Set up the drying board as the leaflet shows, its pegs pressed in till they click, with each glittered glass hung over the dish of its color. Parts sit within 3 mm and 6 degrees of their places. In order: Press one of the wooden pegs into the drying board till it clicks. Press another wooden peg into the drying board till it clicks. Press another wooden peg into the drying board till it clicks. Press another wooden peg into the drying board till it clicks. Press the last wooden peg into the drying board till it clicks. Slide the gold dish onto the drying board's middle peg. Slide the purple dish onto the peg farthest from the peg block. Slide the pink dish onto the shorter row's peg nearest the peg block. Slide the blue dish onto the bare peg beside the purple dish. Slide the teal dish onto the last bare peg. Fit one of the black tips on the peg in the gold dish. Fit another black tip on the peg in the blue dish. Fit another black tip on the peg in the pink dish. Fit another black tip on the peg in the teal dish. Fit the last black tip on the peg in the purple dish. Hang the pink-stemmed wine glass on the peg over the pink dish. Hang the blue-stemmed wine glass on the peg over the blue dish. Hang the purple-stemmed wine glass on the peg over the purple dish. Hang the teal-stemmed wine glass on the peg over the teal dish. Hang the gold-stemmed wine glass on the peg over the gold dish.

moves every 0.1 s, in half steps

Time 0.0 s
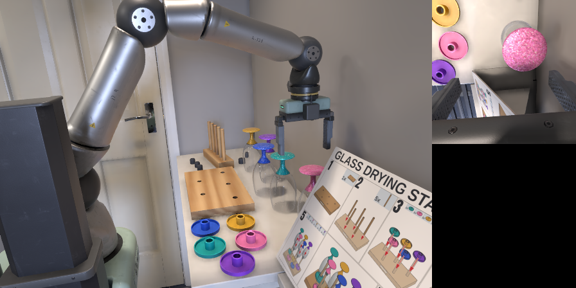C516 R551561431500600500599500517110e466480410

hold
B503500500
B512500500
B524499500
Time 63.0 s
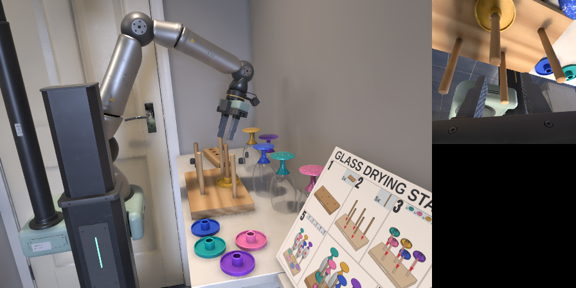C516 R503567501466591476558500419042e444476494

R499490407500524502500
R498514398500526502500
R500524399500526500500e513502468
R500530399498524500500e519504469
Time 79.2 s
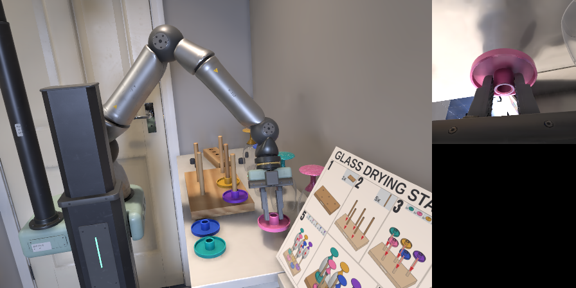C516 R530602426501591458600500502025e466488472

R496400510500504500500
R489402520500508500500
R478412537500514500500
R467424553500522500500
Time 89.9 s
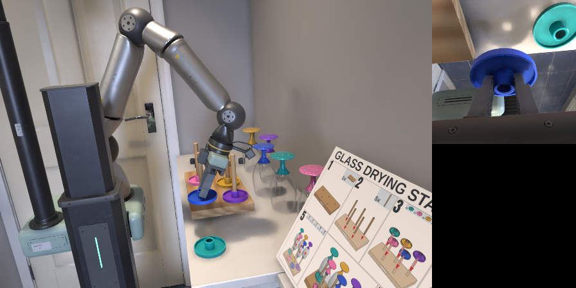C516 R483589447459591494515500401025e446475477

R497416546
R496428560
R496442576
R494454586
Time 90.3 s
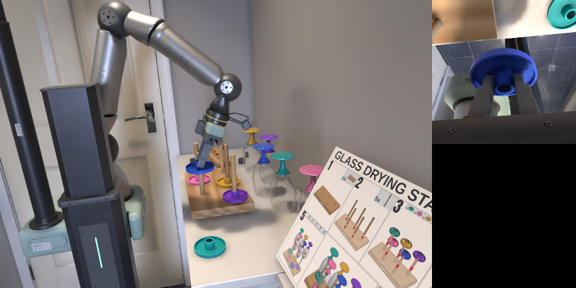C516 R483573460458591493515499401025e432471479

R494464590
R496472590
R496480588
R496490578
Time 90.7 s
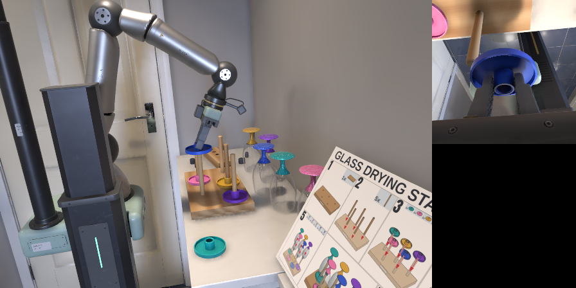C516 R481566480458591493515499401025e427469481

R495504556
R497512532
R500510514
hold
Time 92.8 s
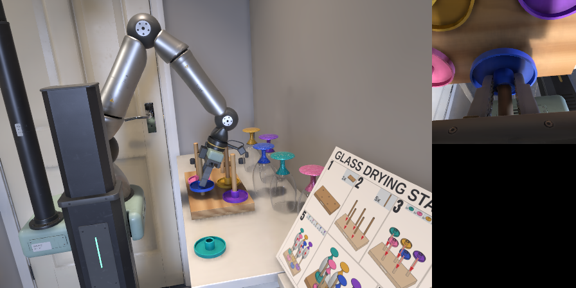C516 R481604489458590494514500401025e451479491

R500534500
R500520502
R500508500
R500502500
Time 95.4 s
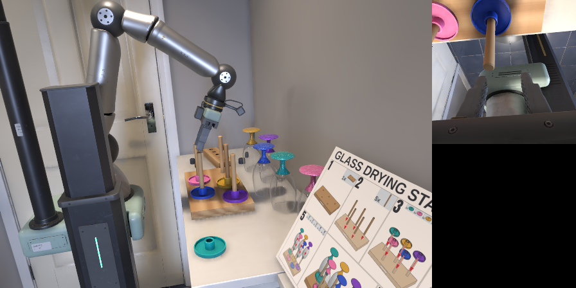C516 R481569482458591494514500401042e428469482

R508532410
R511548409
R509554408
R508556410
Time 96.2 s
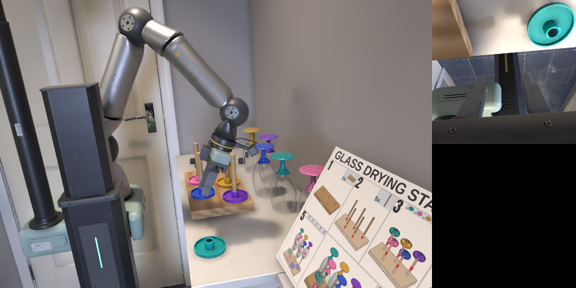C516 R485591442458590494514500401042e450477476

R508556414
R508558422
R508552436
R505542458
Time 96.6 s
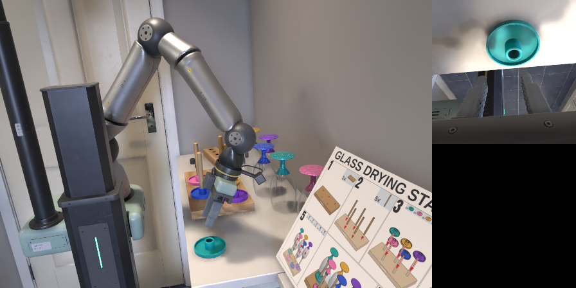C516 R487603425457590494514500401042e463486469

R501528478
R501512494
R500504498
R500500500
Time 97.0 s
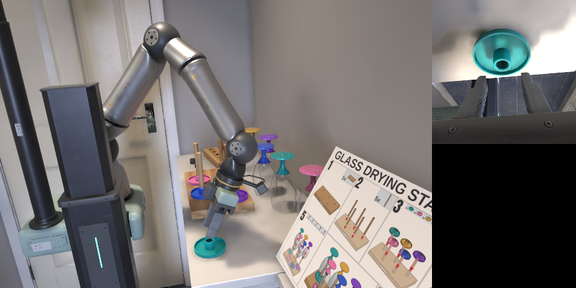C516 R487607422458590494515500401042e465488467

hold
R500502500
R500512500
R500524500
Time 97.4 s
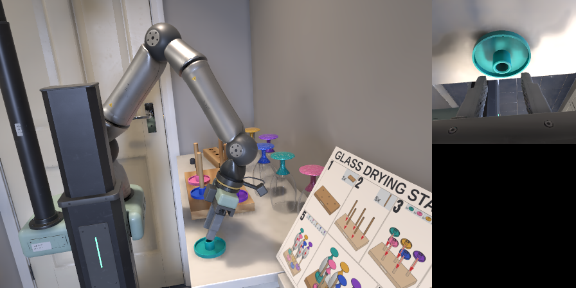C516 R487609422458590494515500401042e466488467

R500534500
R500538500
R500532502
R500522500
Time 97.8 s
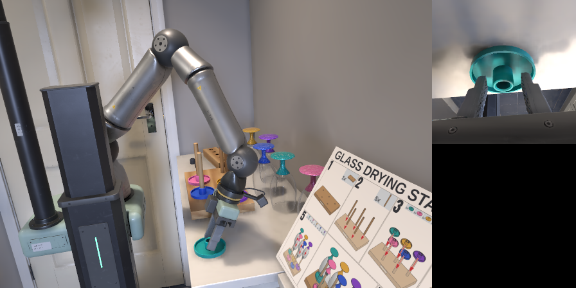C516 R487616422458590494514500401042e471493466

R500510500
hold
hold
R500500500500500500460
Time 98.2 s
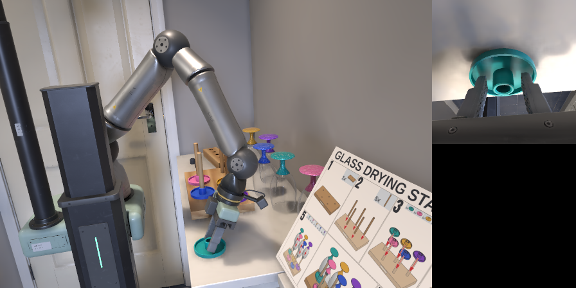C516 R487617422458590494514500401041e471493466

R500500500500500500460
R500500500500500500473
hold
R500494500
R500478500
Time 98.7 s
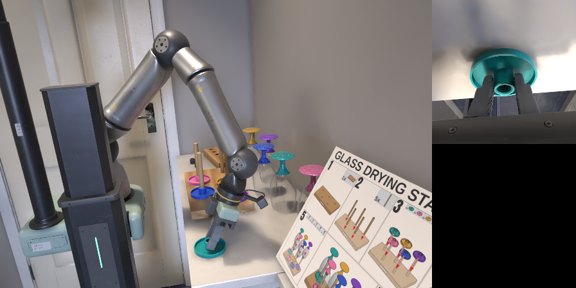C516 R487616422458590494514500401025e471493466

R500456500
R500428500
R500408502
R501398508
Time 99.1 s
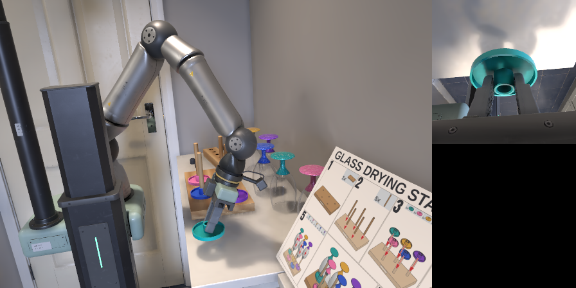C516 R487601422458591494515500401025e462485468

R503398519
R504404539
R507416560
R509434580
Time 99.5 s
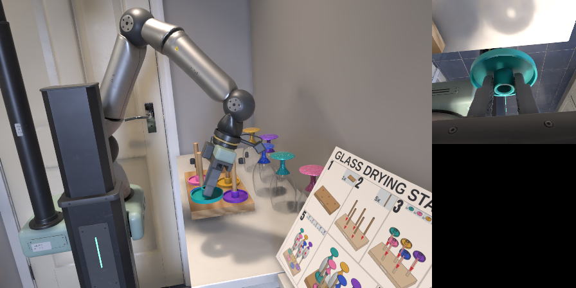C516 R488580430458591493515499401025e448477473

R511452595
R510470603
R512480605
R511482607e481494515
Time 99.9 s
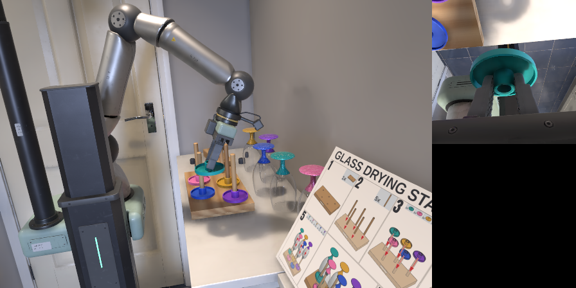C516 R490573449458591493515499401025e440473479

R511480607
R512480605
R514482605
R513482607502500500500
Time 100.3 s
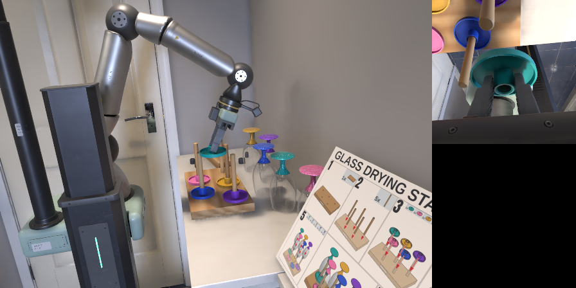C516 R493569473458590493515499401025e438472483

R511482607
R512482605
R512482605
R511482607
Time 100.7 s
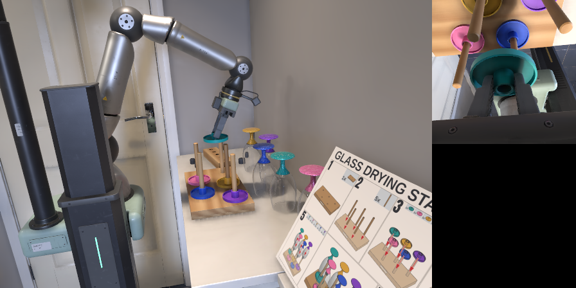C516 R496564500458590493515500401025e439474489

R512484605
R512486605
R512496603
R509512597
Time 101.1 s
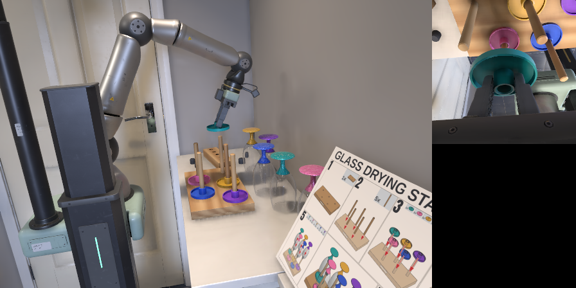C516 R498561524458590493515500401025e443477498

R508526578
R505534545
R503530517e515510504
R501514504
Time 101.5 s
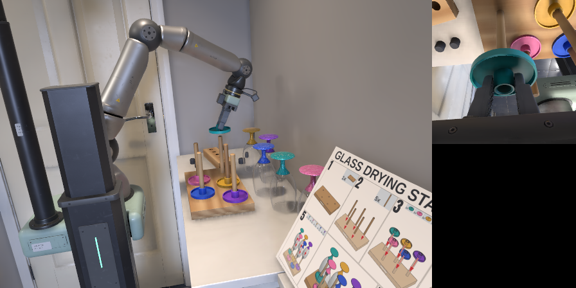C516 R499567535458590494515500401025e448481503

R500504500
hold
hold
R500510500
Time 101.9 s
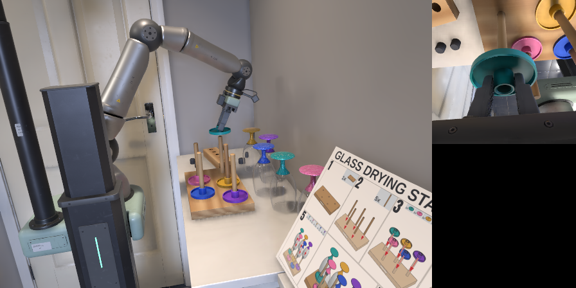C516 R499568535458591494514500401025e448481503

R498518500
R498522500
R500520500
R502522500
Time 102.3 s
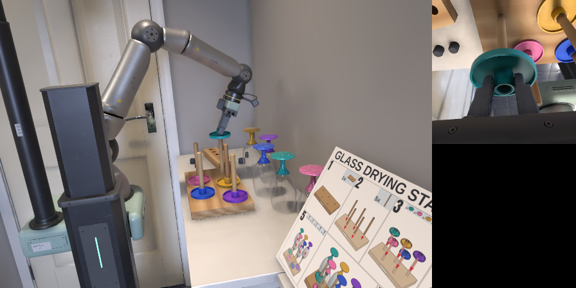C516 R499572535458590494515500401025e449482504

R500528500
R500546500
R500564500
R500576500
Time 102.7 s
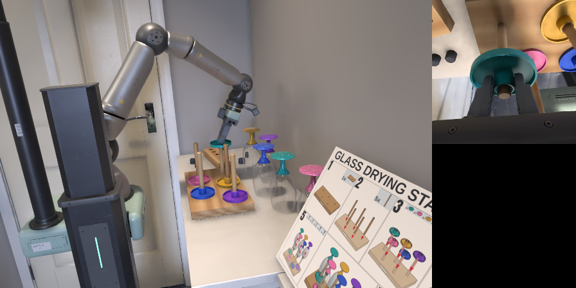C516 R499582535458590494515500401025e452485506

R500580500
R500582500
R500580500
R500568500
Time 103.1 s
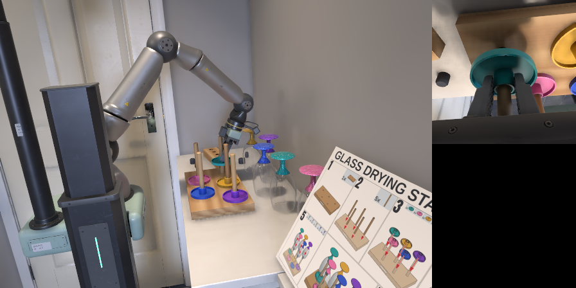C516 R499601535458590494515500401025e459491510

R500552500
R500534500
R500520500
R500510500
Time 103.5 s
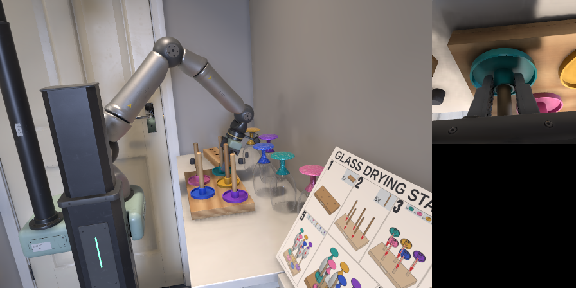C516 R499609535458590494515500401025e462495513

hold
hold
R500500500
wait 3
R500500500500500500517
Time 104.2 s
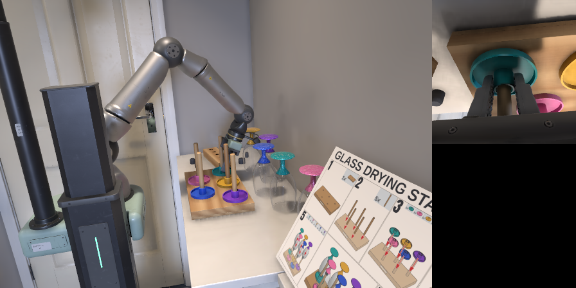C516 R499609535458590494514500401027e462495513

hold
hold
hold
R500494500
R500480500
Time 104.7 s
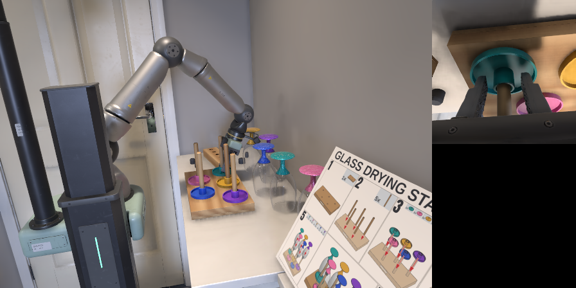C516 R499608535458590494514500401042e462495512

R500458500
R500430500
R500410500
R500398500
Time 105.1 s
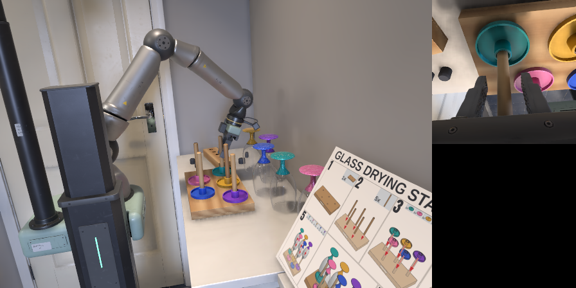C516 R499594535458591494514500401042e456488509

R500396500
R500394502
R506406513500498498495
R517432535502496490500
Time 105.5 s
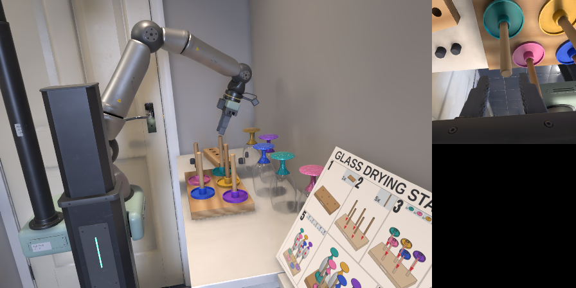C516 R500570537460592494515500401037e448482505

R527468557503494484500
R536506577503490478500
R543534588506488475500
R542548592506490475500
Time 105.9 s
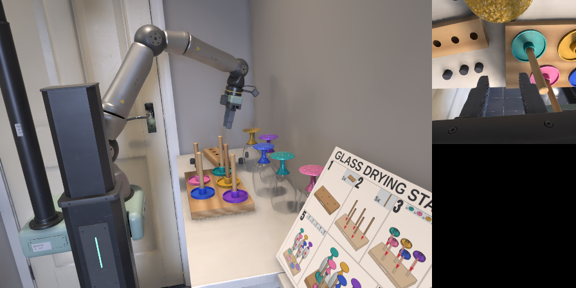C516 R508572554477597495523500403037e449485511

R542554590506490475500
R542558590506488473500
R543556588508490473500
R543556588510490475500
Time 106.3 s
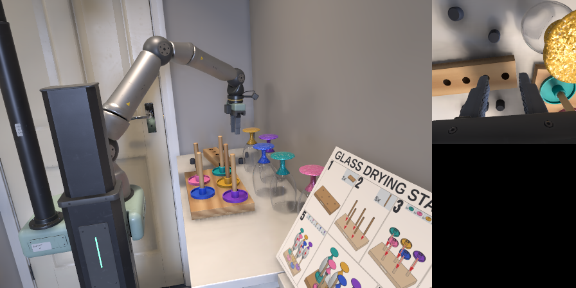C516 R517584574496600498530500405037e452493522

R543558588510490475500
R541562588510490475500
R538564579508490475500
R532570568507492479500
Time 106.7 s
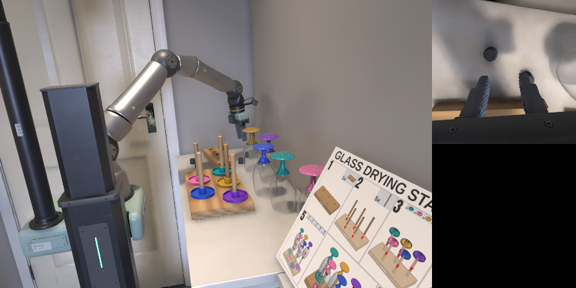C516 R526598592513599505537499407037e455504533

R524570550506494485500
R514556529506496491500
R506536511
R502518502
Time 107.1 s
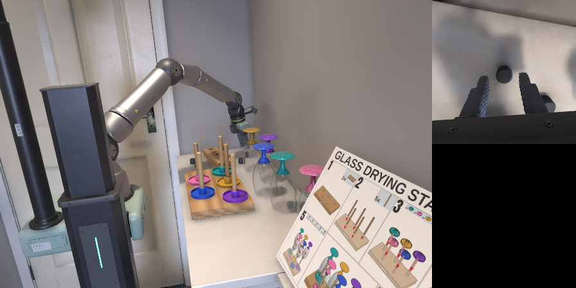C516 R528608598518598508540500408037e457512538

hold
hold
R500510498
R500522498
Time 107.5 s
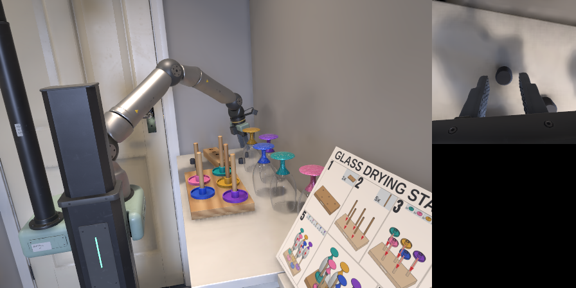C516 R528610598518598508540500408037e457512538

R500534500
R500540500
R500534500
R500524500
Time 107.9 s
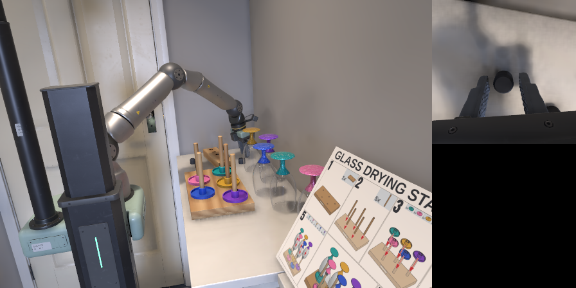C516 R529617598518598508540500408037e459516540

R500514500
hold
hold
R500500500500500500463
R500500500
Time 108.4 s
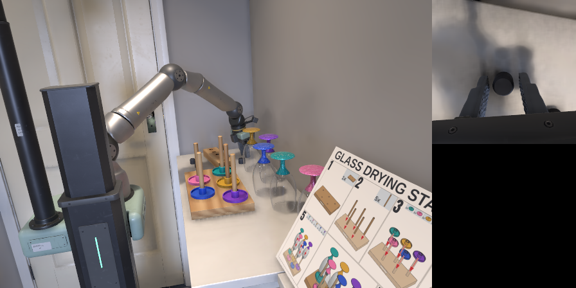C516 R529618598518598508540500408032e459517540

hold
hold
R500496500
R500484500
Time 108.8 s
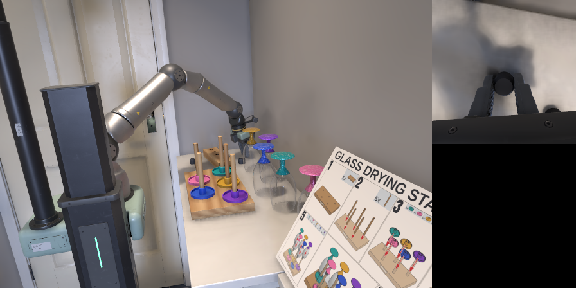C516 R529618598518598508540500408023e459516540

R500468500e500482488
R500444500
R500422498
R497406495
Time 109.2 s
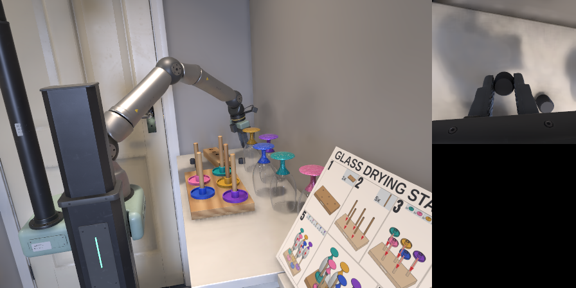C516 R528604597518598508540500408023e458510537

R496402489
R494404475
R490410460
R485424439
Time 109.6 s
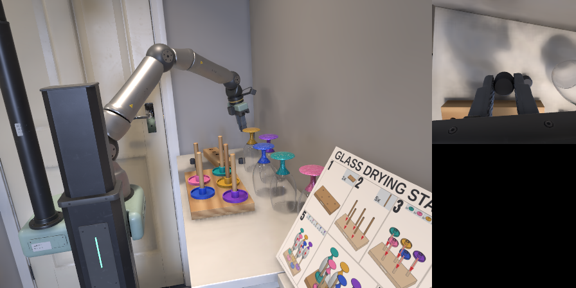C516 R527583591518598508540500408023e452499530

R480440424
R477456413
R476466409
R475472405
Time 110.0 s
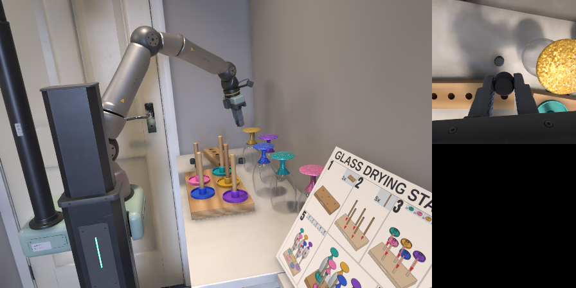C516 R521573571518598508540500408023e444485516

R473474405
R475476405
R475476405
R475476405
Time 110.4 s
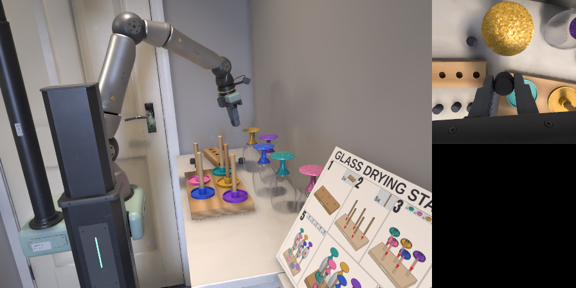C516 R516568550518598508540500408023e435475502

R475474405
R475474405
R475476405
R475476405
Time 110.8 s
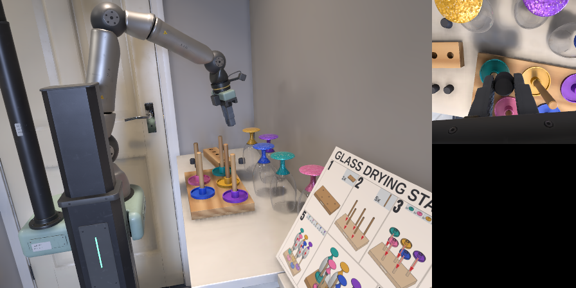C516 R510562528518598508540500408023e425470489

R475478405
R476486409
R478494420
R485506443
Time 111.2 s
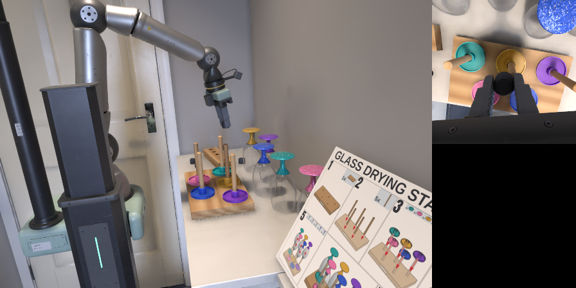C516 R505560509518598508540500408023e416467479

R491514466
R496510487
R498502498
hold
hold
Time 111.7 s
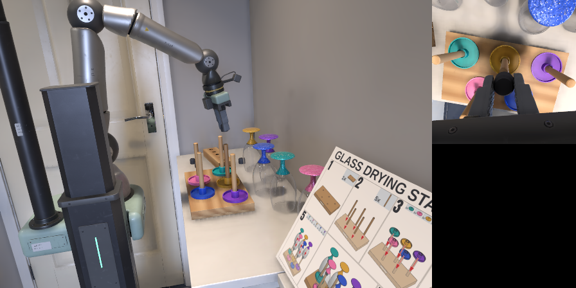C516 R504562507518598508540500408023e414467478

R500518500
R500536500
R502546502
R500546502
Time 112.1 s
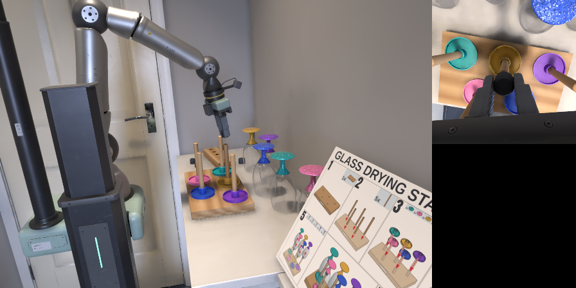C516 R504568507518598508540500408023e417467480

R500538500
R500524500
R500518500
R500518500
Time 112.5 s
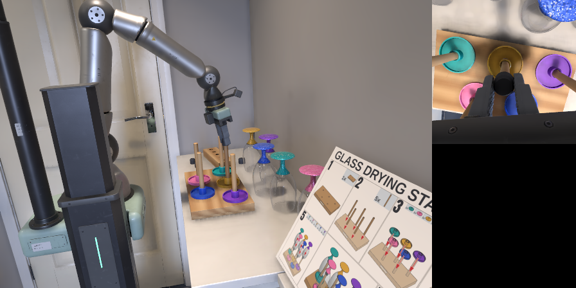C516 R504575507518598508540500408023e420468482

R500520500
R500520500
R500512500
hold
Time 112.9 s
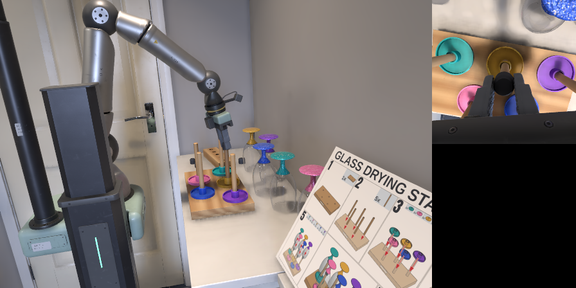C516 R504578507518598508540500408023e422468483

hold
R500500500
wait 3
R500500500500500500513
hold
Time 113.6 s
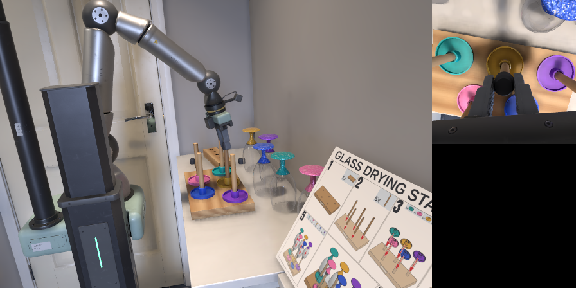C516 R504578507518598508540500408023e422468483

hold
hold
hold
R500490500
R498476500
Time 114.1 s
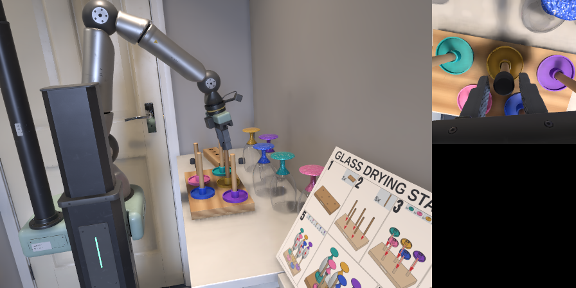C516 R504578507518598508540500408036e422468483

R495458507
R491446519
R481458546497500504500
R469482570497500506500
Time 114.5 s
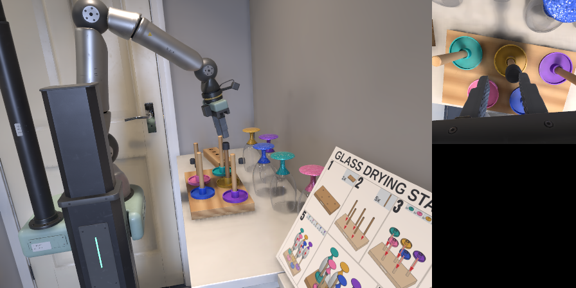C516 R502567512517598507540500408036e417467480

R460506585497500506500
R458520586497500506500
R460530589499500506500
R460532589499500506500
